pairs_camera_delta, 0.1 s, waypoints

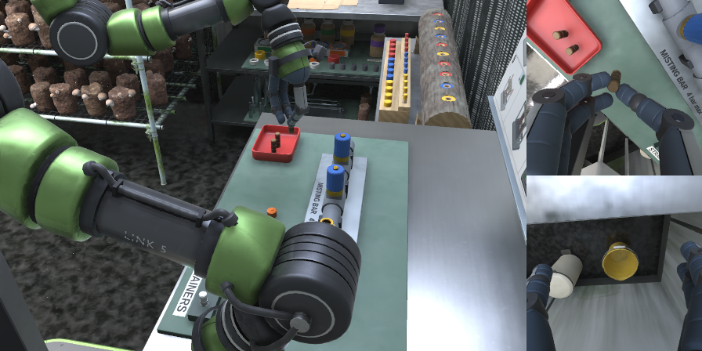R -21 261 548, 4 81 58, 98 9 -19, 126, tips 0 -75 146, 12 74 147, -12 74 147. L 50 -114 969, 1 79 61, 53 52 -68, 3, tips 0 10 145, 12 -12 147, -12 -8 145. Base. Camera 617, -4 -81 -58

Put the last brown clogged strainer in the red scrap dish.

R: position x=+1 y=+1 z=-1 rotation rx=+0.0 ry=+0.0 rz=-0.1 | L: position x=-14 y=-45 z=+73 rotation rx=+0.3 ry=+0.2 rz=+0.3 grip=-3 thumb thumb_x=+0 thumb_y=-4 thumb_z=-2 index index_x=+0 index_y=+6 index_z=-2 middle middle_x=+0 middle_y=+0 middle_z=+0 | base forward=+0 left=+0 turn_left=+0.0
